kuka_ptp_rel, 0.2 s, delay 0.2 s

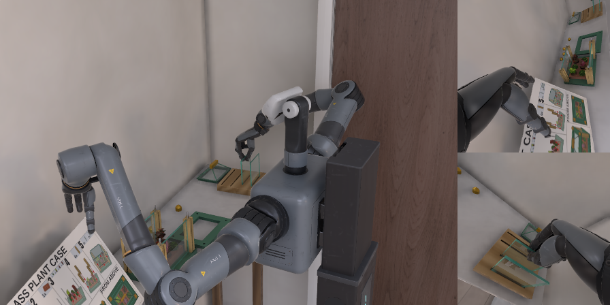R joints 38 127 -57 114 124 -28 -11, 472 -526 125, 2 0 -100, 99 11 2, 0, tips 17 39 123, 24 54 125, 6 54 124, -13 40 62. L joints 16 81 32 110 108 -100 -9, 450 399 333, 1 -1 -100, -76 64 -1, 96, tips 17 13 122, 29 -106 123, 6 -107 125, -18 -107 121. Torso joints 572. Camera -452 1290 1015, 44 -81 -39, -88 -47 -3

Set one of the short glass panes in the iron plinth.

R: PTP_REL {A1 3.24, A2 1.39, A3 1.85, A4 2.34, A5 2.46, A6 -3.88, A7 -2.43}
R: SET_ring({ring_x 0.0, ring_y 0.0, ring_z -1.5})
L: PTP_REL {A1 0.07, A2 0.06, A3 -0.13, A4 -0.03, A5 0.01, A6 0.06, A7 0.01}
